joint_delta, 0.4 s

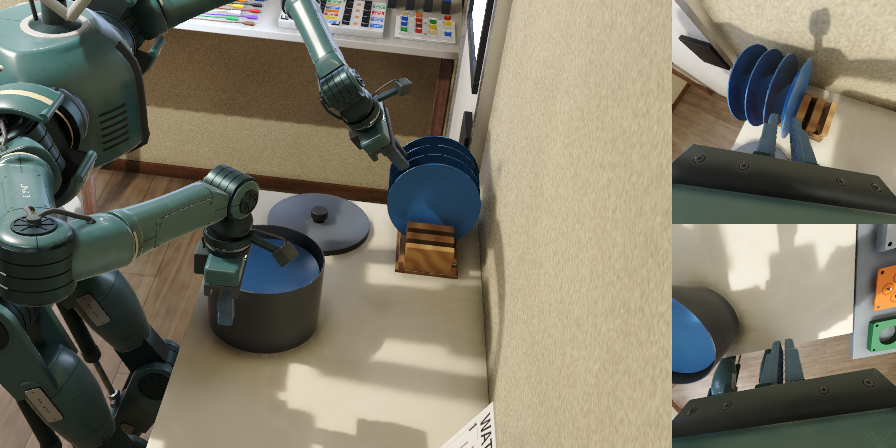R joints 115 69 -116 129 -85 82 -122, 343 -270 183, -1 0 -100, 0 -100 0, 5. L joints 111 31 -123 100 -117 71 -97, 583 209 199, 57 31 -77, 20 -95 -23, 18. Torso joints 411. Base. Camera 518 -1336 1081, -2 83 -56, 99 8 8

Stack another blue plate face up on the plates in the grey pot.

R500500500500500500500503 L486485486483468502513500 B500500500
